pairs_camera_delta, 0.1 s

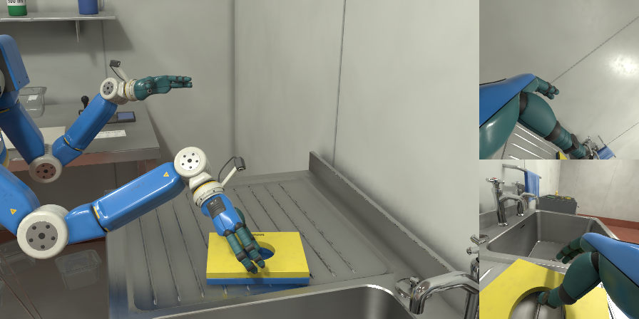R 32 186 1004, 58 79 20, 2 23 -97, 71, tips 15 4 124, 21 88 125, 4 91 126. L -197 -209 1411, 44 16 -88, -89 18 -41, 96, tips 15 12 123, 21 -106 124, 4 -106 125. Camera 1473, 0 -94 -35

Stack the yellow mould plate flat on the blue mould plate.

R: position x=-8 y=-38 z=-11 thumb thumb_x=+0 thumb_y=+0 thumb_z=+0 index index_x=+0 index_y=+0 index_z=+0 middle middle_x=+0 middle_y=-1 middle_z=+0 | L: position x=+0 y=+0 z=+0 rotation rx=+0.0 ry=+0.0 rz=-0.1
